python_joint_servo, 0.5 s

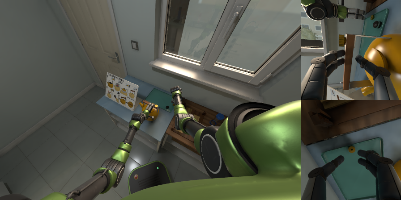R joints 21 30 52 -30 -53 -129, 639 -480 81, 0 0 -100, -51 86 0, 32, tips 0 -25 145, 12 24 147, -12 24 146. L joints -35 13 74 13 -47 -20, 595 -201 170, 64 -75 -16, -10 12 -99, 25, tips 0 20 146, 12 -22 147, -12 -22 147. Torso joints 732. Base. Head -18 52. Camera 106 -25 950, 58 -19 -79, -31 -95 0
right.servo_j([0.363, 0.529, 0.908, -0.522, -0.923, -2.260])
right.gripper.move(0.032)
right.move_thumb(0.000, -0.025, 0.145)
right.move_index(0.012, 0.024, 0.147)
right.move_middle(-0.012, 0.024, 0.146)
left.servo_j([-0.609, 0.222, 1.283, 0.224, -0.818, -0.344])
left.gripper.move(0.025)
left.move_thumb(0.000, 0.020, 0.146)
left.move_index(0.012, -0.022, 0.147)
left.move_middle(-0.012, -0.022, 0.147)
torso.move(0.732)
base.move(0.000, 0.000, 0.000)
head.move(-0.317, 0.916)

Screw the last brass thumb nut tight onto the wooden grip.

right.gripper.move(0.033)
right.move_index(0.012, 0.025, 0.146)
left.servo_j([-0.609, 0.222, 1.281, 0.225, -0.819, -0.345])
left.gripper.move(0.000)
left.move_thumb(0.000, -0.007, 0.132)
left.move_index(0.012, 0.002, 0.137)
left.move_middle(-0.012, 0.003, 0.137)
